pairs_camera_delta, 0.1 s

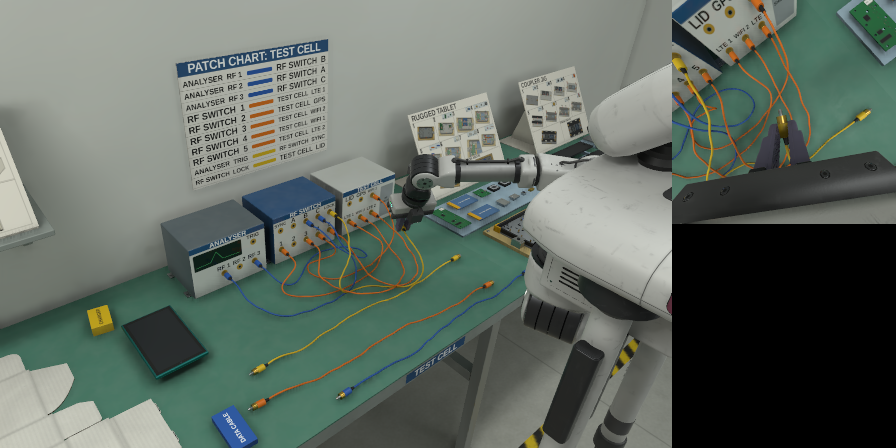R 178 4 1398, -12 56 82, 97 -12 23, 13. Base. Camera 1666, 2 -85 -52

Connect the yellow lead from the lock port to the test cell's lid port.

position x=-36 y=-16 z=+33 rotation rx=+0.6 ry=-8.6 rz=-5.0 grip=-13 | base forward=+0 left=+0 turn_left=+0.0
